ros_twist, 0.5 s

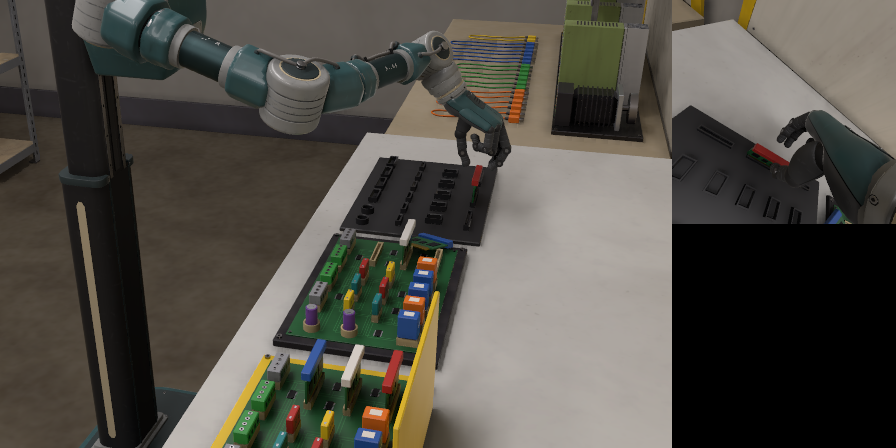R 648 96 90, 0 0 -100, 100 1 0, 32, tips 15 23 125, 24 70 126, 7 71 126, -10 40 66, -22 39 60. Base. Camera 792 -1431 697, -24 87 -44, 96 26 0

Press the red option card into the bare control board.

twist: {linear: {x: 0.000, y: 0.001, z: -0.034}, angular: {x: 0.00, y: 0.00, z: 0.00}}
gripper: {position: 0.019}
thumb: {thumb_x: 0.000, thumb_y: 0.016, thumb_z: 0.000}
index: {index_x: 0.000, index_y: -0.016, index_z: 0.000}
middle: {middle_x: 0.000, middle_y: -0.013, middle_z: 0.000}
ring: {ring_x: 0.000, ring_y: 0.000, ring_z: 0.000}
little: {little_x: 0.000, little_y: 0.000, little_z: 0.000}
cmd_vel: {linear: {x: 0.000, y: 0.000}, angular: {z: 0.000}}
